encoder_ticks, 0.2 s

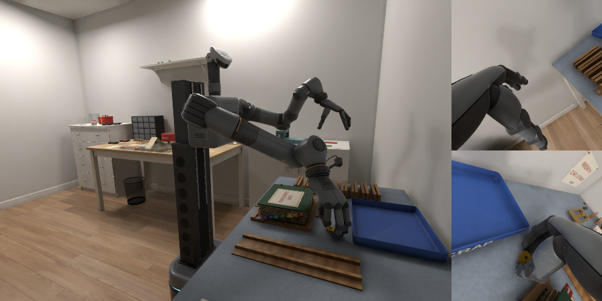R joints 69 74 -90 96 51 -68 108, 637 -410 16, 0 1 -100, 56 -83 -1, 32, tips 17 22 124, 26 72 124, 6 71 124, -13 40 67. L joints 52 50 -30 117 47 -99 54, 598 154 233, 0 0 -100, -100 0 0, 96, tips 17 13 122, 29 -106 123, 6 -107 125, -18 -107 121. Torso joints 575. Base. Camera 655 -1051 348, -46 87 -19, 89 46 -3
2829,2895,1019,3137,2631,1269,3274,32,17,22,124,26,72,124,6,71,124,-13,40,67,2640,2611,1703,3374,2585,919,2662,96,17,13,122,29,-106,123,6,-107,125,-18,-107,121,575,0,0,2048

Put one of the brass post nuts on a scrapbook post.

2828,2893,1019,3135,2631,1270,3273,33,17,22,124,25,72,124,6,71,124,-13,40,67,2641,2611,1702,3373,2585,919,2662,96,17,13,122,29,-106,123,6,-107,125,-18,-107,121,575,0,0,2048
